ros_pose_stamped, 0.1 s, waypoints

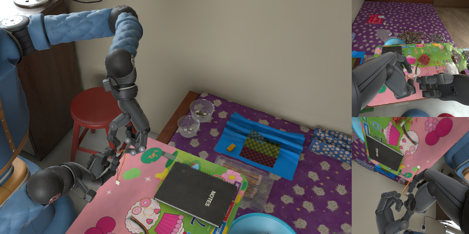R 578 51 468, 17 98 9, -7 11 -99, 0, tips 17 37 108, 25 54 109, 6 45 63, -14 43 56. L 588 66 476, -22 -59 -78, -91 -17 39, 6, tips 17 -30 107, 25 -62 109, 6 -44 75, -13 -40 66. Camera 963 -453 1254, -28 64 -72, 90 43 4
right_pose: {position: {x: 0.5775, y: 0.0513, z: 0.4684}, orientation: {x: -0.667, y: 0.087, z: -0.028, w: 0.739}}
right_gripper: {position: 0.0000}
right_thumb: {thumb_x: 0.0173, thumb_y: 0.0372, thumb_z: 0.1077}
right_index: {index_x: 0.0245, index_y: 0.0538, index_z: 0.1088}
right_middle: {middle_x: 0.0056, middle_y: 0.0447, middle_z: 0.0631}
right_ring: {ring_x: -0.0136, ring_y: 0.0430, ring_z: 0.0562}
left_pose: {position: {x: 0.5876, y: 0.0665, z: 0.4758}, orientation: {x: 0.759, y: -0.559, z: 0.092, w: 0.322}}
left_gripper: {position: 0.0064}
left_thumb: {thumb_x: 0.0170, thumb_y: -0.0301, thumb_z: 0.1074}
left_index: {index_x: 0.0253, index_y: -0.0621, index_z: 0.1086}
left_middle: {middle_x: 0.0056, middle_y: -0.0439, middle_z: 0.0752}
left_ring: {ring_x: -0.0131, ring_y: -0.0398, ring_z: 0.0663}

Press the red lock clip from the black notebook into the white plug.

right_pose: {position: {x: 0.5777, y: 0.0516, z: 0.4683}, orientation: {x: -0.667, y: 0.087, z: -0.028, w: 0.739}}
right_thumb: {thumb_x: 0.0180, thumb_y: 0.0431, thumb_z: 0.1048}
right_index: {index_x: 0.0246, index_y: 0.0493, index_z: 0.1062}
right_middle: {middle_x: 0.0056, middle_y: 0.0447, middle_z: 0.0630}
right_ring: {ring_x: -0.0135, ring_y: 0.0430, ring_z: 0.0562}
left_pose: {position: {x: 0.5871, y: 0.0643, z: 0.4755}, orientation: {x: 0.715, y: -0.659, z: 0.141, w: 0.186}}
left_gripper: {position: 0.0065}
left_thumb: {thumb_x: 0.0174, thumb_y: -0.0307, thumb_z: 0.1077}
left_index: {index_x: 0.0256, index_y: -0.0633, index_z: 0.1085}
left_middle: {middle_x: 0.0056, middle_y: -0.0437, middle_z: 0.0746}
left_ring: {ring_x: -0.0133, ring_y: -0.0398, ring_z: 0.0662}
